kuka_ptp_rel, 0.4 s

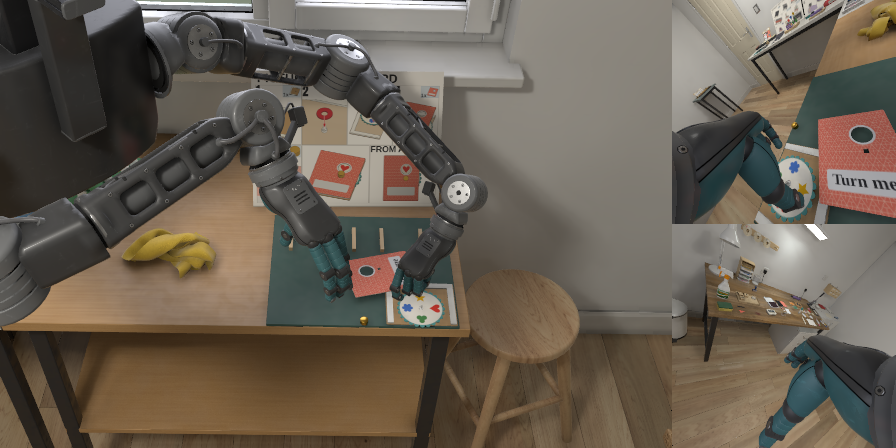R joints 99 8 -79 92 62 -97 79, 522 92 433, 0 0 -100, 100 0 0, 96, tips 15 -12 123, 21 106 124, 4 106 125, -13 107 122. L joints 27 65 -43 77 110 -73 -97, 454 428 56, 1 -1 -100, -1 100 -1, 46, tips 15 -2 124, 16 -83 117, 6 -44 75, -10 -41 66. Torso joints 461. Base. Camera 1070 -441 1249, -50 52 -70, 70 71 3

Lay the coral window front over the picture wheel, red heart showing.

L: PTP_REL {A1 -4.01, A2 3.63, A3 0.44, A4 5.77, A5 1.46, A6 -0.49, A7 -5.54}
L: GRIP(23.4)
L: SET_thumb({thumb_x 1.8, thumb_y -16.5, thumb_z -15.0})
L: SET_index({index_x 0.1, index_y 5.9, index_z -0.3})
